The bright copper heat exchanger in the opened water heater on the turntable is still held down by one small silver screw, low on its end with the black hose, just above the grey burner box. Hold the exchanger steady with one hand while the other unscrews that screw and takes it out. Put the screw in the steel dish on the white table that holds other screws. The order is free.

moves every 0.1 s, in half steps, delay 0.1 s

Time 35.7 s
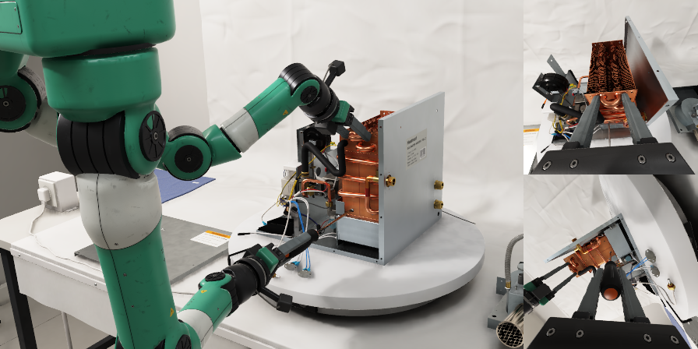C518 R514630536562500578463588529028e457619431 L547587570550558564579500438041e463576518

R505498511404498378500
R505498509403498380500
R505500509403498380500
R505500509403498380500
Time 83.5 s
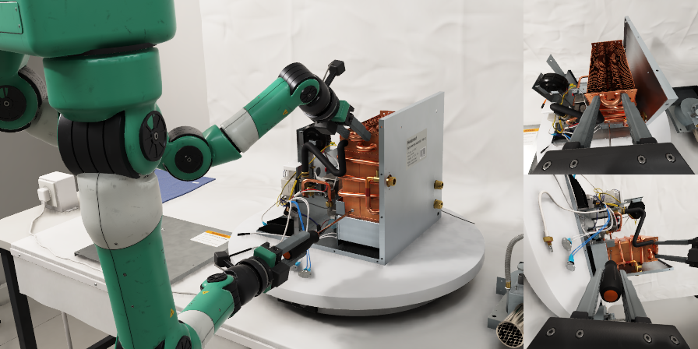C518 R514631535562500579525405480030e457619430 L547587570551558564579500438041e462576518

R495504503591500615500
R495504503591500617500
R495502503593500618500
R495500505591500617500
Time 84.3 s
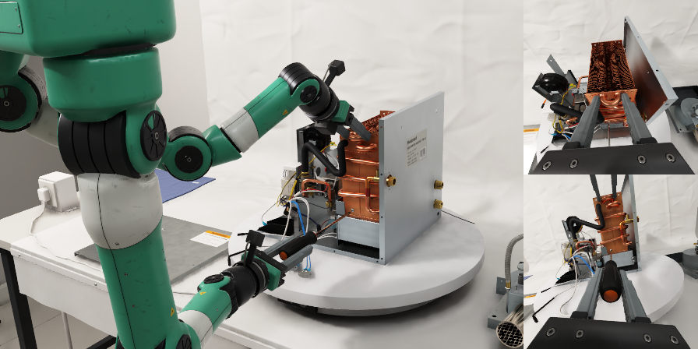C518 R513632536562500579573538443030e457619431 L547587570551558564579500438041e462576518

R497494504593500616500
R497494504591500617500
R500494502593500618500
R500492502591500617500
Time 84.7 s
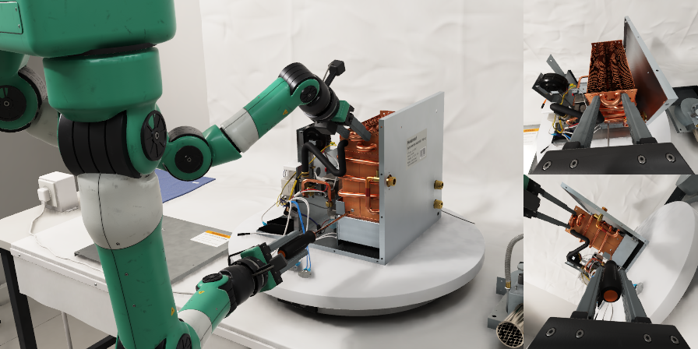C518 R512631537561500579528594479030e457619431 L547587570551558564579500438041e462576518

R500492500591500617500
R502492500591500617500
R502494498593500618500
R504496499593500618500
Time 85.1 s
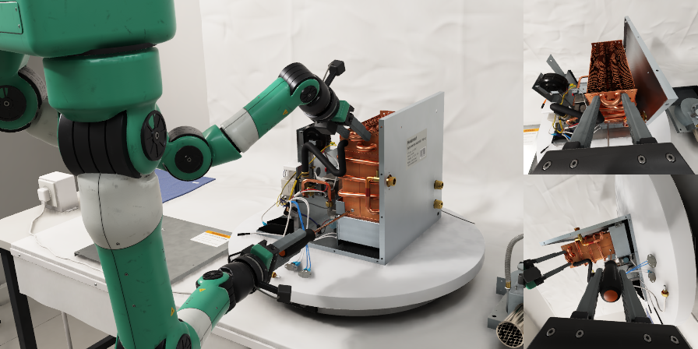C518 R512630537561500579463589528030e457619431 L547587570551558564579500438041e462576518

R505496497593500618500
R505496497591500617500
R506498497591500617500
R506498497591500617500
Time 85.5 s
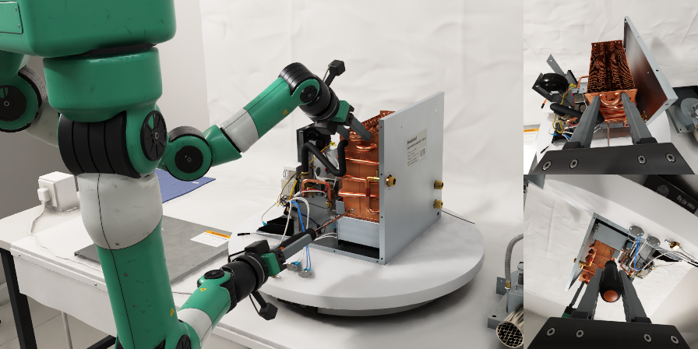C518 R513629536562500579424525560030e457619430 L547587570551558564579500438041e462576518

R506502497593500616500
R505502497593500616500
R505504497593500618500
R504504499588500611500
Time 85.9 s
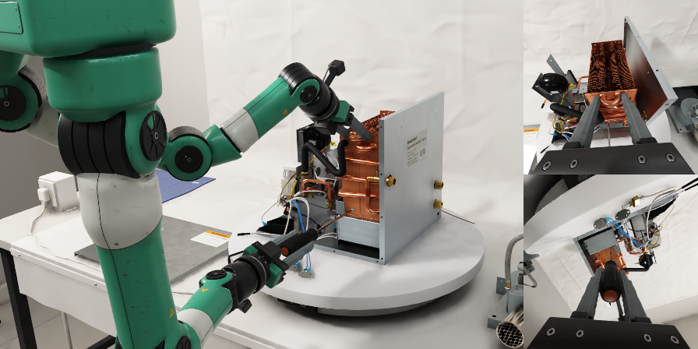C518 R514629536562500579434446552030e457619430 L547587570551558564579500438041e462576518

R506504503564500581500
R505502507
R507500509
R505498509498500498500
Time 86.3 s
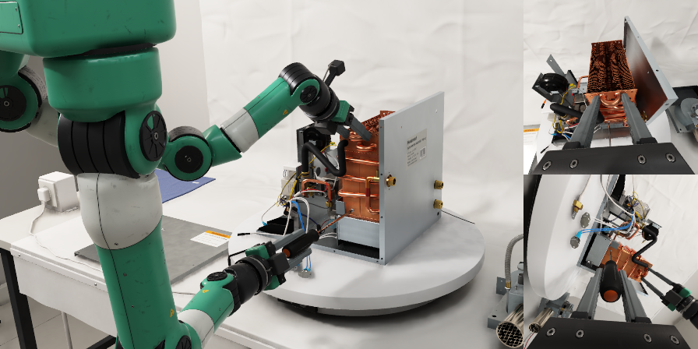C518 R515630536562500579473406521030e457619430 L547587570551558564579500438041e462576518

R503498506472500466500
R501494506445500430500
R501494508421500400500
R499494508411500385500
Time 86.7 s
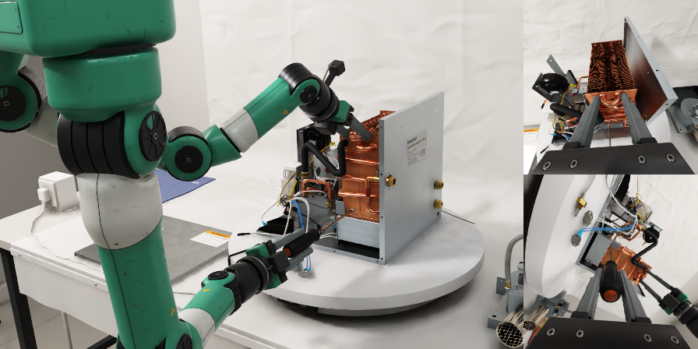C518 R515630536562500579461413530030e457619431 L547587570551557564579500438041e462576518

R499496510407500380500
R497496510405500380500
R497498510405500380500
R496498512405498380500
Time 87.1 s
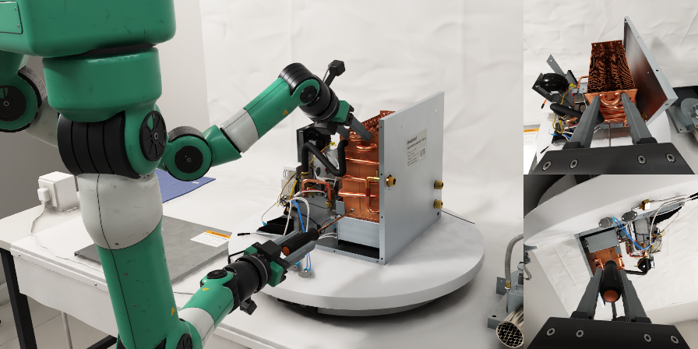C518 R514629537562500578424474560030e457619431 L547587570551557564579500438041e462576518

R497500510405498380500
R497502510405498380500
R497504510405498380500
R499506510403498380500
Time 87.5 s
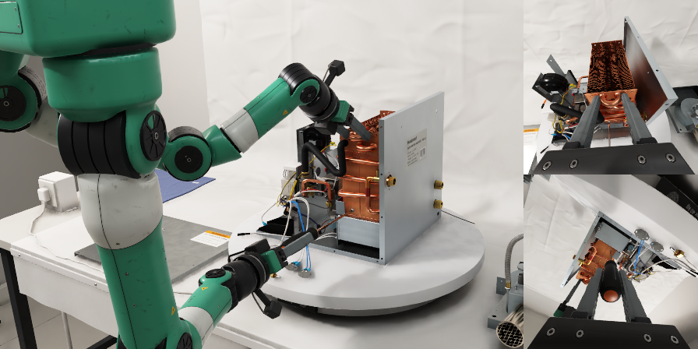C518 R514629537562500578434554552030e457619432 L547587570551557564579500438041e462576518

R499506508403498380500
R501506508403500380500
R501508506405498380500
R503508506405498380500
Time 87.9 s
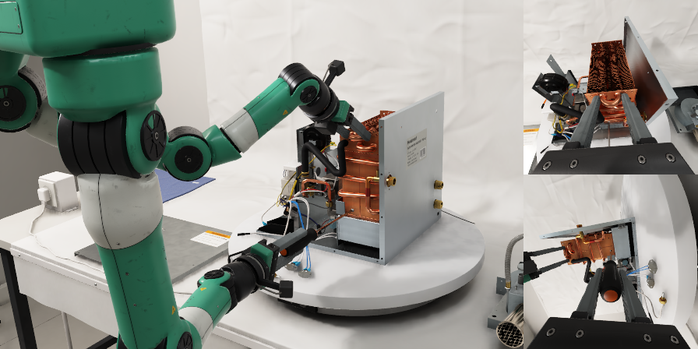C518 R513630538562500578488599510030e457619432 L547587570551557564579500438041e462576518

R505508505405498380500
R506506503403500380500
R506506503403500380500
R508504503403500380500
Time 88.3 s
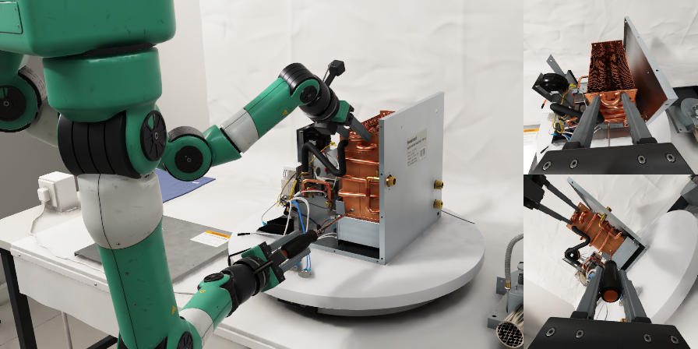C518 R513631537562499579549579462030e457619432 L547587570551557564579500438041e462576518

R508504501403500382500
R508502501403500382500
R508500501403500380500
R508500501405500380500
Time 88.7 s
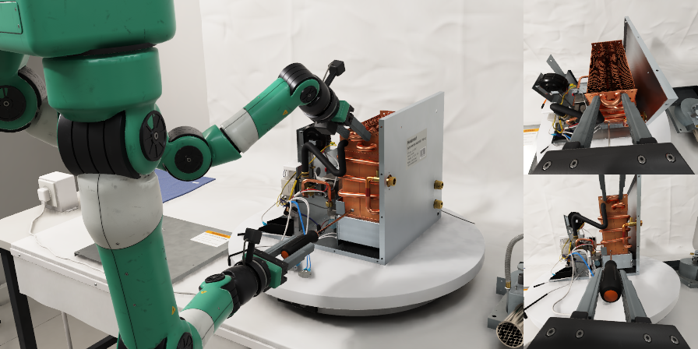C518 R514632537562500579578507438030e457619432 L547587570551557564579500438041e462576518

R508498501405500380500
R508496501405500380500
R508494503405500380500
R506494503409500387500
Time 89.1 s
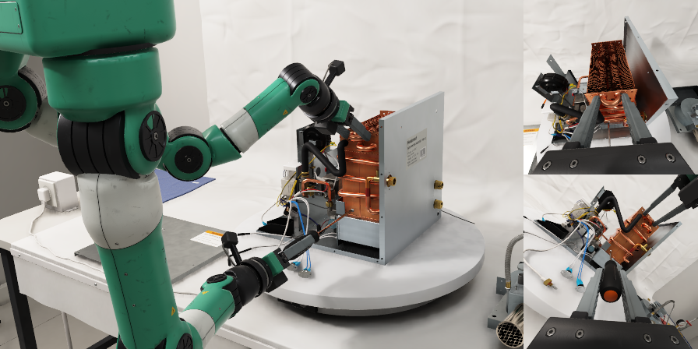C518 R515631536562500579557431455030e457619431 L547587570551557564579500438041e462576518

R505496505433502416500
hold
R503498505485500480500
hold
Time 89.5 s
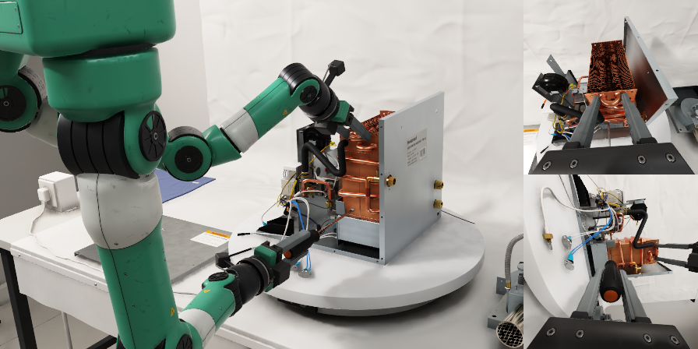C518 R515631536562500579513401490030e457619431 L547587570551557564579500438041e462576518

hold
hold
R503500505498502498507
hold
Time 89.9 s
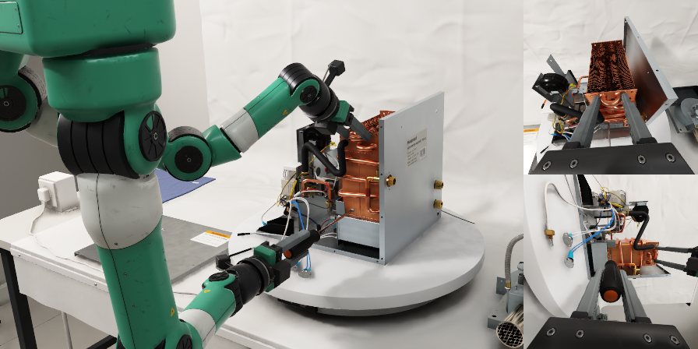C518 R515631536561500579511401492030e457619431 L547587570551557564579500438041e462576518

R505500507
R505498509502500502507
R508498513505500507500
R510498517509500511500
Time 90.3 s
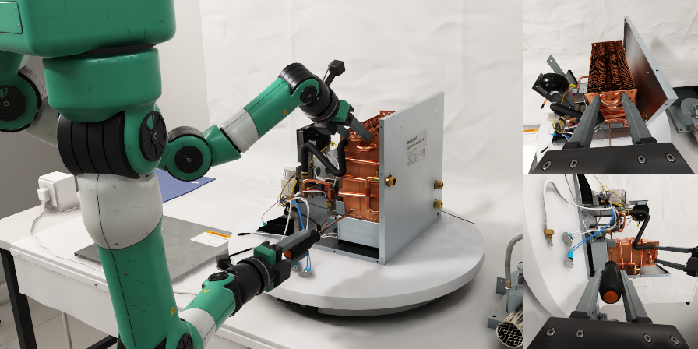C518 R515631536562500578511401491032e457619431 L547587570551557564579500438041e462576518

R511498522510500514500
R515498526512500516500 L501502504
R520498533514498518500
R523498536514498518500
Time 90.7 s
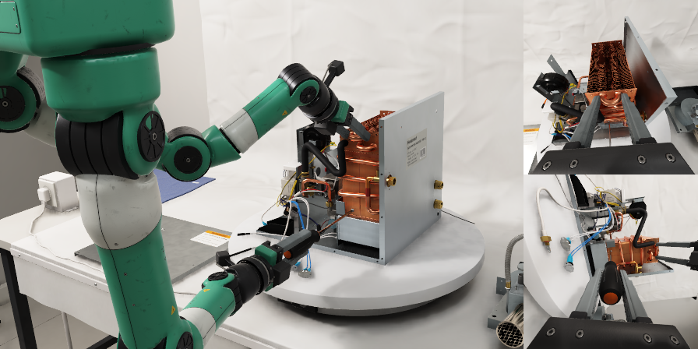C518 R516631538562500578518403485031e458619433 L547587570551557565579500438040e463576518

R518498529514500518500
R517498526514500518500
R515498526514500518500
R515498526512500516500
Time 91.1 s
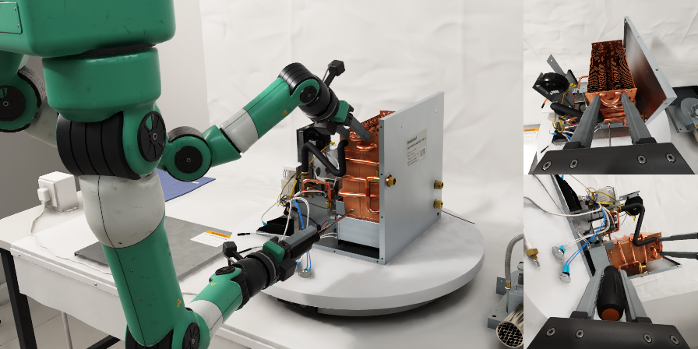C518 R518631542562500579528407478030e460619437 L547587570550558564579500438040e463576518

R515498524509500511500
R515500522505500509507 L503502506500500500490
R514500518503500505500
hold
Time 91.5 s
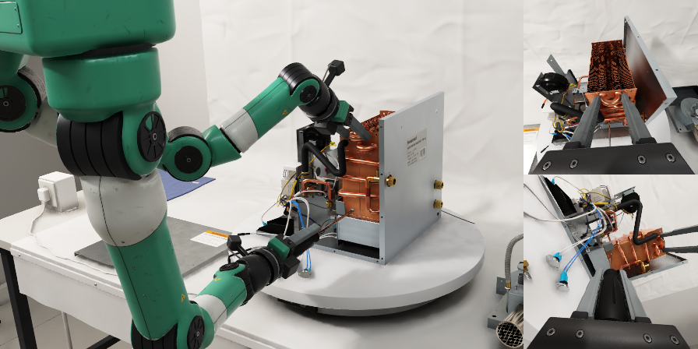C518 R520630544562500579534410473030e461618440 L547587570550558564579500438040e463576518

R505500509500500500507
R503500505500500500500
hold
hold
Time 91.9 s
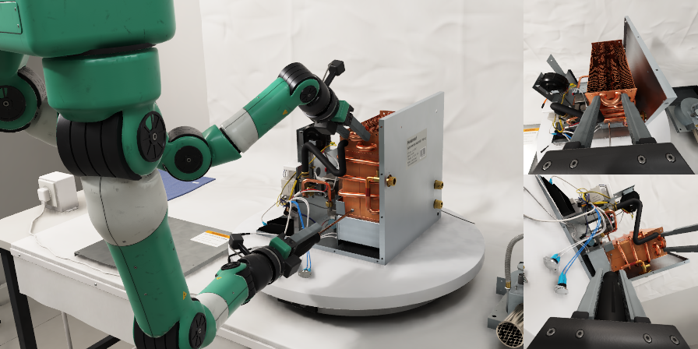C518 R521631546562500578535410472029e461617442 L547587570550558564579500438040e463576518

hold
hold
hold
R503498505500500500490 L503502506500500500510
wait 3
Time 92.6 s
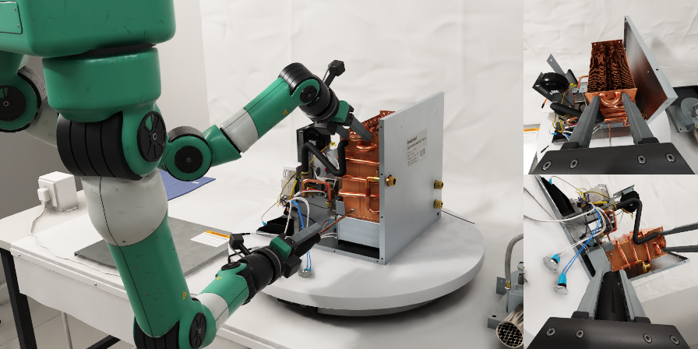C518 R521631546562500578535411472028e461617442 L547587570550558564579500438049e463576518

hold
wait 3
R500500502 L495494493500500500497
R496500497 L486484482500500500497
R491500491 L471478464
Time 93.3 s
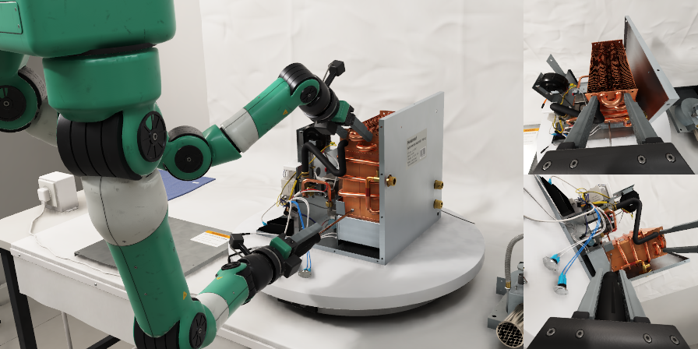C518 R521631546562500578535411472028e461617442 L547587570550558564579500438050e463576518

R486500484 L457478448497500504497
R485500480495500495500 L448506440491498507492
R486500482488500484500 L447546446484498514500
R491498489481500475500 L449588457477496519496
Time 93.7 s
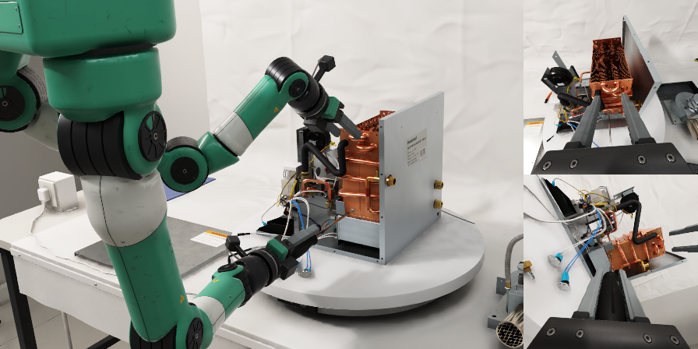C518 R519630543562500578534410473028e460618439 L540584562550560563579500438039e461580515

R495500495476500468500 L452612465473496523500
R498498498474500468500 L454620465471496522495
R500500500474500468500 L454622467471498522500
R500500500474500468500 L458624470473498521500
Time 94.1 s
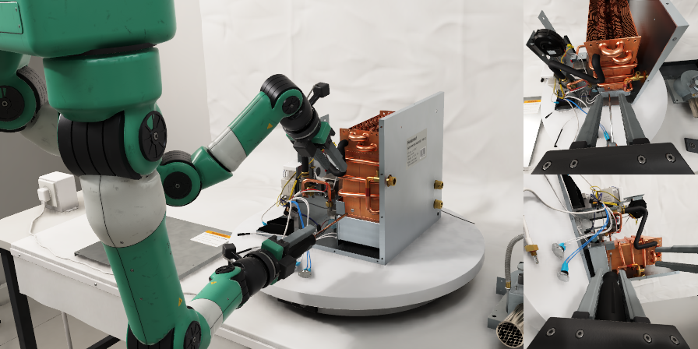C518 R518630542562500578520403484028e460618437 L533599557542572555580500440030e458586514

R500500500476500468500 L467624475478498515500
R500500500479500475500 L478620485486498510500
R500500500486500484500 L489614490
L495596495
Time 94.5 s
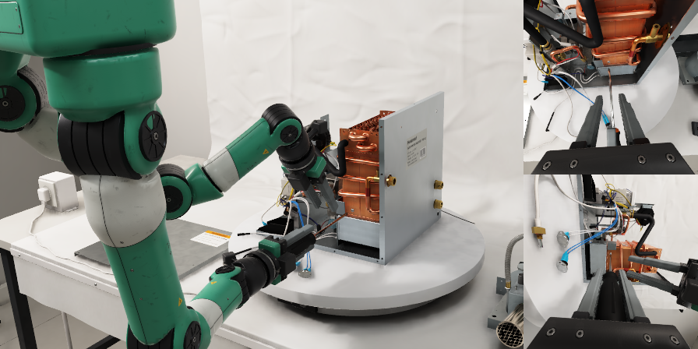C518 R518630542562500578502400498028e460618437 L527621552534582546580500441030e453592514

L498572498
L500544500498500500500
L500522500
hold
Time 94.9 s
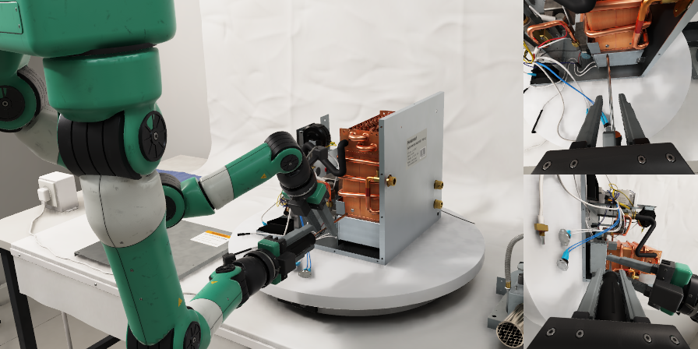C518 R518630542562500578500400500028e460618437 L527632552533583545580500441030e449596513

hold
hold
L500500500500500500487
hold
hold
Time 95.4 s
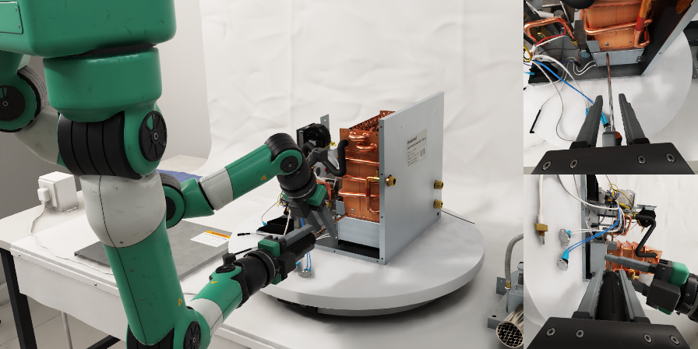C518 R518630542562500578500400500028e460618437 L527633552533583545581500441026e449596514

hold
L500500500500500500484
L502500500
hold
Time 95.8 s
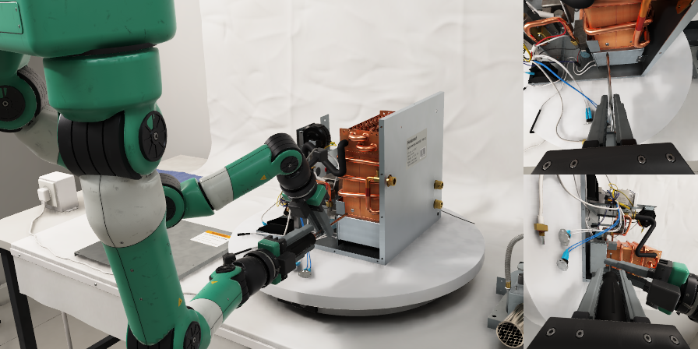C518 R518630542562500578500400500028e460618437 L527634552533583545581500441006e449596514

hold
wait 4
R498500500500500500510
R498500500500500500506
hold
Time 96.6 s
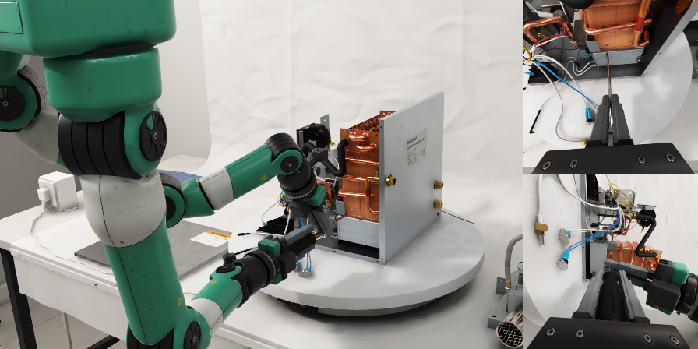C518 R518630542562500578500400500028e460618437 L527634552533583545580500441005e449596514

R500500500
hold
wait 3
R500500500502500502500 L500500500500502500500
R500500500505500507500 L498498502500506500500
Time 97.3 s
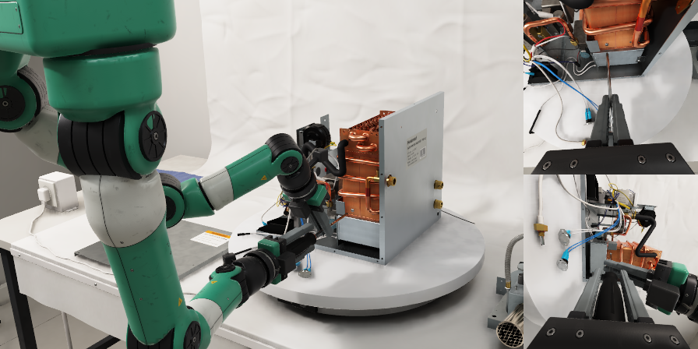C518 R518630542562500578500400500034e460618437 L527634552533583545581500441005e449596514

R500500500509500509500 L495498503
R502500502509500509500
R503500505 L498500502
R505500507
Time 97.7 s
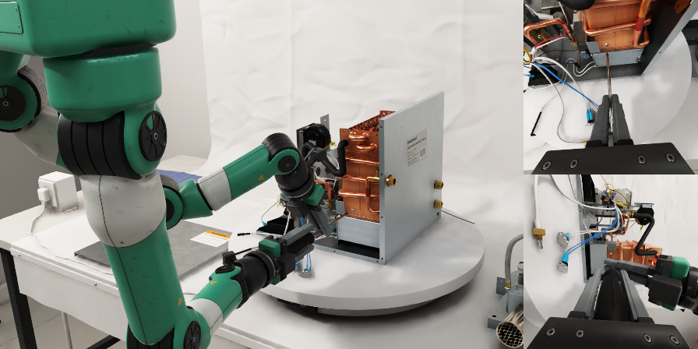C518 R518630542562500578505400496034e460618437 L527633552535583544579500439005e448597514

hold
R503500505
hold
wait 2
R502498502503500506500 L499500496
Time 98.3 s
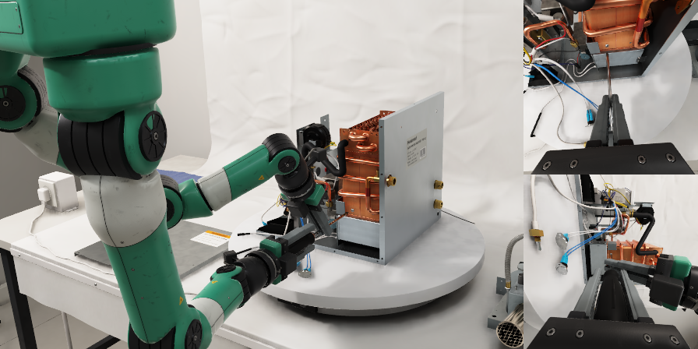C518 R519631543562500578505400496034e460618438 L527633553535583544579500439005e448597514

R502498502509500511466
hold
hold
hold
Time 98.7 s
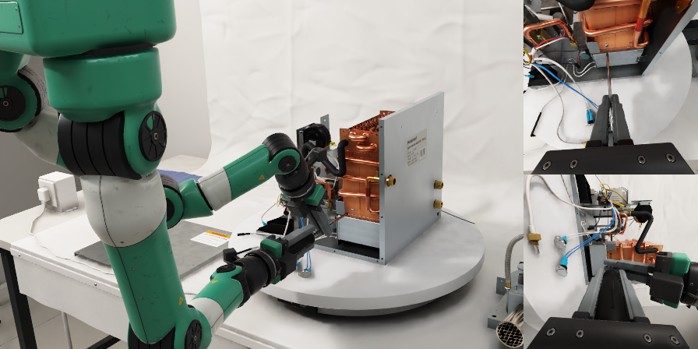C518 R518630543562500578510401492027e460618438 L527633553535583544579500439005e449597514

hold
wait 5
L498500498500502500523
hold
hold
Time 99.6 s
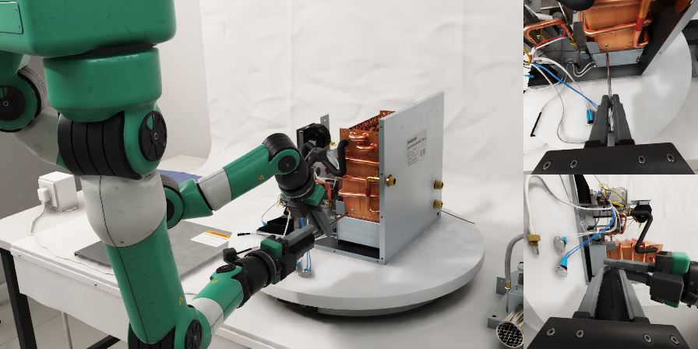C518 R519630543562500578510401492027e460618438 L527634552535583544579500438015e448597514

hold
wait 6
L500490500500500502503
L500472500
L502444500500500500510
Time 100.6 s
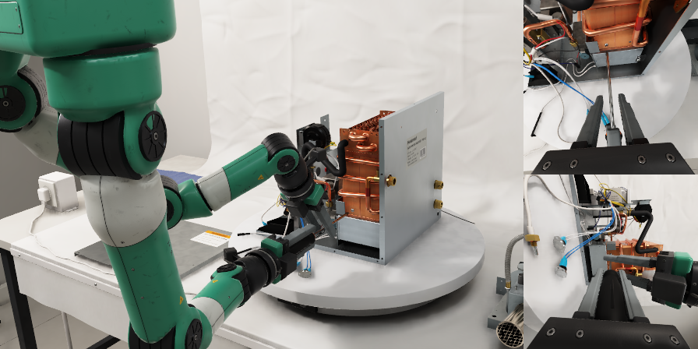C518 R519630543562500578510401492027e460618438 L526633552535583544578500438028e448597514

L502416500
L506396503503498496506
L513384508509498493500
L522382515515498490506
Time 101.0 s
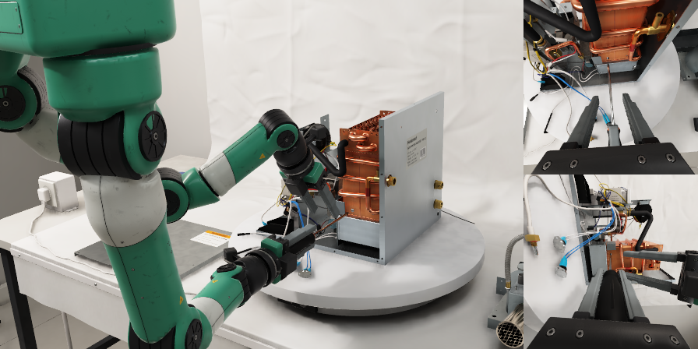C518 R519630543562500578510401492027e460618438 L527620553536582544578499438044e451594514

L532380520520500485500
L537380525525500481507
L541380528525500479500
R500500500516500518500 L541380528527500479505
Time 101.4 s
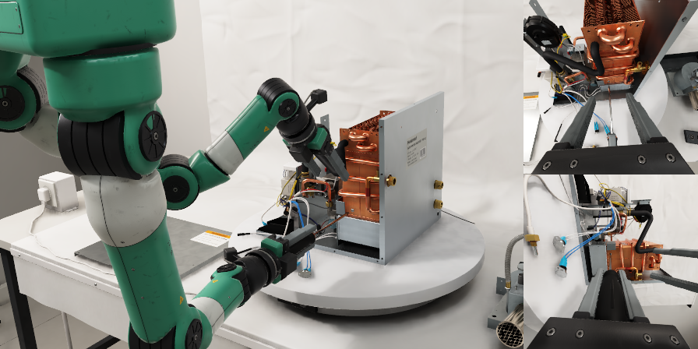C518 R519630543562500578510401492027e460618438 L532600556542574553579500438057e456588514

R500500500541500552500 L541384528525500481500
R502500500567500586500 L544408534523500483500
R500500500581500604500 L548450545518500486500
R500500500588500611500 L549494553
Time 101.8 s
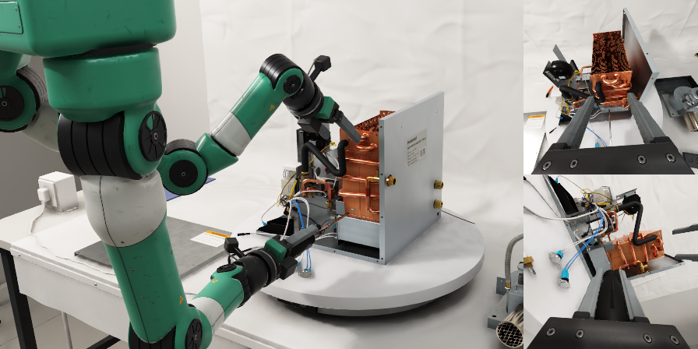C518 R519630543562500578538412470027e460618438 L539583561549561562579500438062e461581514

R500500500588500611500 L545524555
R500500500589500613500 L536534547502500498503
R500500500589500613500 L527530536
R500500500589500613500 L517522523
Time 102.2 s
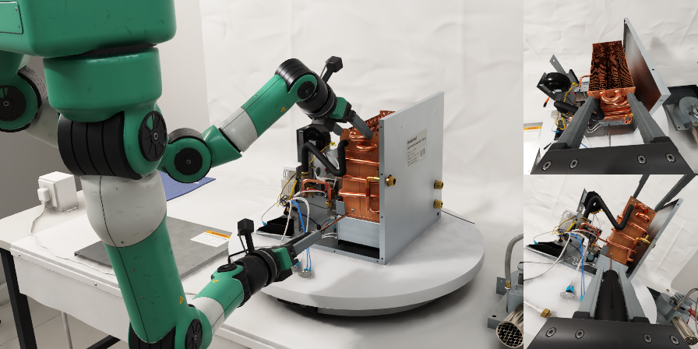C518 R519630543562500579576473440027e460618438 L546585569550558564579500438062e462577517

R500500500589500613500
R500500500588500613500 L503506505500500498460
R502500500589500613500 L504504503500502500460
R502500500589500613500 L502500502500500500460
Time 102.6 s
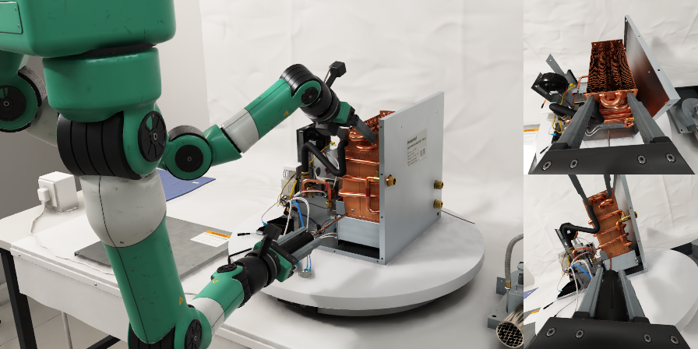C518 R519630543562500579568551447027e460618438 L547587571550558565579500439054e463575518

R502500502589500613500 L502500502500502500460
R502500502588500613500 L502500502500500500490
R502500502588500613500 L502500502500500498490
R502500500588500613500 L502500502500500500490
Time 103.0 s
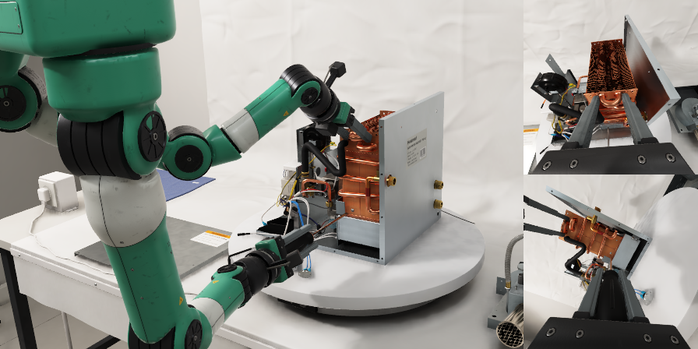C518 R519631543562500579518597486027e460618438 L547587571550558564579500438043e463576518

R502498500589500613500
R500500500589500613500
R500500500589500613500
R500500502588500613500
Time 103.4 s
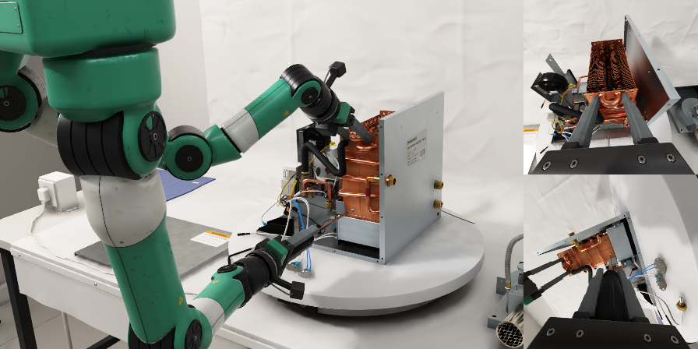C518 R519630543562500579458584533027e460618438 L547587571550558564579500438043e463576518

R502500502588500613500
R502500502589500613500
R502500502589500613500
R500500500589500613500
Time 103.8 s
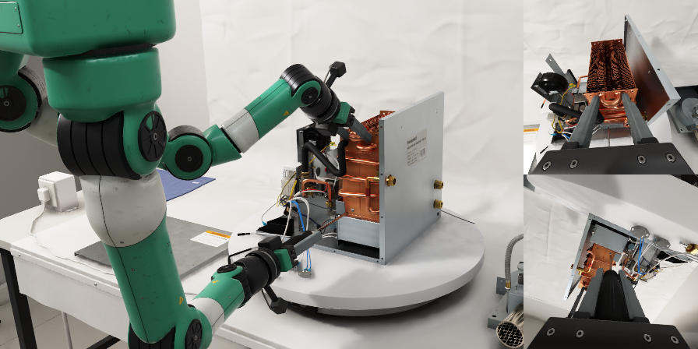C518 R519630543562500579423520561027e460618438 L547587571550558564579500438043e463575518

R500500500589500613500
R500500500588500613500
R502500500588500613500
R502498502574500595500
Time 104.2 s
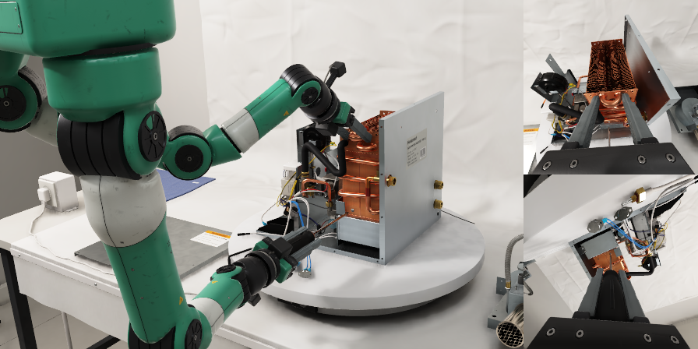C518 R519631543562500578431452554027e460618438 L547587571550558564579500438043e463575518

R502498500548500561500
hold
hold
hold
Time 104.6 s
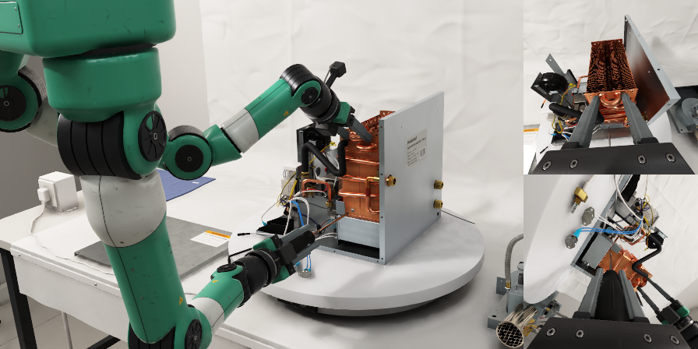C518 R519630543562500578461414531027e460618438 L547587571550558564579500438043e463575518

R502500502
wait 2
R505500507
R510500514
R512500516
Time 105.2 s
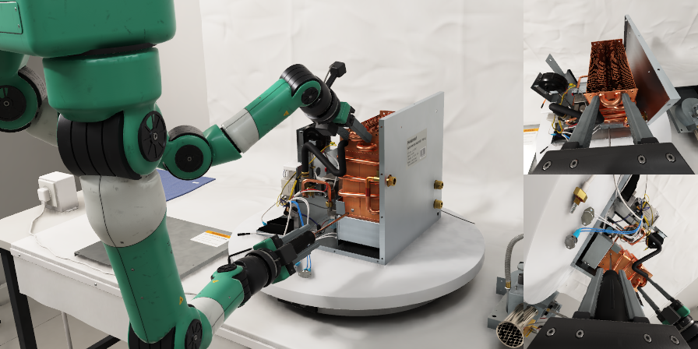C518 R519630543562500578460414531027e460618438 L547587571550558564579500438043e463575518

R512500516
R510500514
R511500512
R511500512
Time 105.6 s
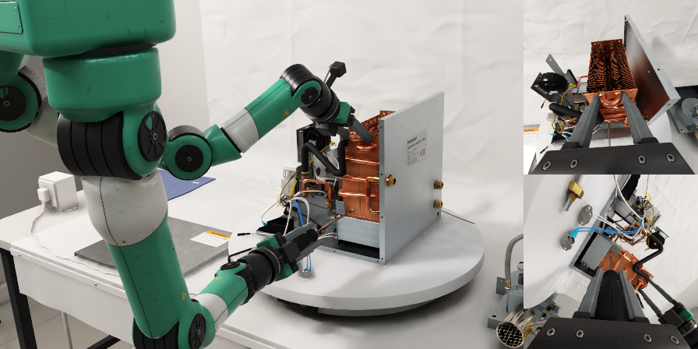C518 R521630546562500578460414531027e461618441 L547587571550558564579500438043e463575518

R511500512
hold
R511498512498500498500
R509498511488500486500
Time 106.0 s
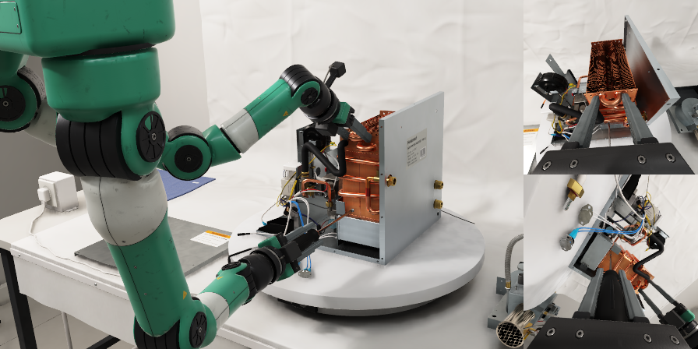C518 R521631546562500579460414531027e462617442 L547587571550557564579500438042e463575519

R509498511476500468500
R508498513458500450500
R508498513447500432500
R508498513434500418500
